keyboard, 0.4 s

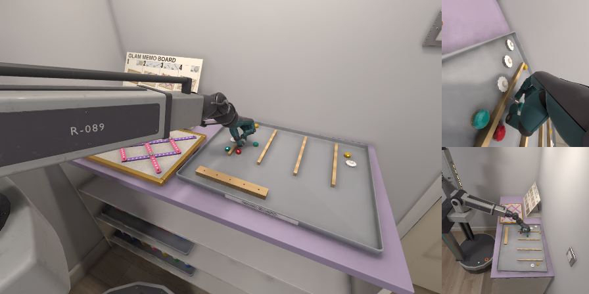R 90 442 638, 38 91 -18, 45 0 89, 0, tips 18 33 105, 19 60 104, 7 33 77, -8 30 70, -17 31 63. Base. Camera 458, -1 58 81, 100 1 0

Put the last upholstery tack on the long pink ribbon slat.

> a6 r5 w3
